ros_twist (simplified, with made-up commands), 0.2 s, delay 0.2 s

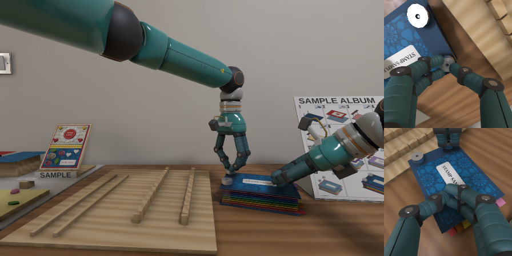R 625 134 64, 14 76 -63, 98 -18 1, 0, tips 0 -5 145, 12 4 146, -12 3 146. L 656 266 69, 1 -1 -100, 24 97 -1, 6, tips 0 10 143, 12 -14 145, -12 -13 146. Base. Head 36 4. Camera 171 53 212, 81 58 -8, 58 -81 0

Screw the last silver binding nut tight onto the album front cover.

right_twist: {linear: {x: 0.000, y: 0.000, z: 0.000}, angular: {x: 0.00, y: 0.00, z: 0.00}}
right_gripper: {position: 0.000}
right_thumb: {thumb_x: 0.000, thumb_y: 0.000, thumb_z: 0.000}
right_index: {index_x: 0.000, index_y: 0.000, index_z: 0.000}
right_middle: {middle_x: 0.000, middle_y: 0.000, middle_z: 0.000}
left_twist: {linear: {x: 0.003, y: -0.003, z: 0.000}, angular: {x: 0.00, y: -0.04, z: -2.06}}
left_gripper: {position: 0.000}
left_thumb: {thumb_x: 0.000, thumb_y: 0.000, thumb_z: 0.000}
left_index: {index_x: 0.000, index_y: 0.000, index_z: 0.000}
left_middle: {middle_x: 0.000, middle_y: 0.000, middle_z: 0.000}
cmd_vel: {linear: {x: 0.000, y: 0.000}, angular: {z: 0.00}}
head: {pan: 0.00, tilt: 0.00}
